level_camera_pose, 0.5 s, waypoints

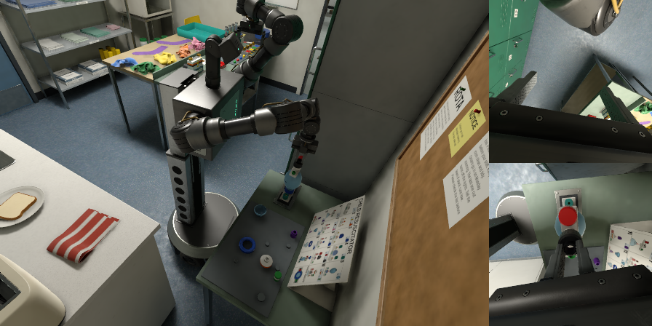R 343 792 869, 0 100 0, 94 0 -35, 20. L 68 446 1335, 0 99 16, -97 -4 24, 110. Base. Camera 1807, 6 69 72, 100 -9 0
R586698467500600500594500465020 L517611584500599516403496524110 B500500500

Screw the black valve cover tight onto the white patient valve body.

R586701467500600500567500426000
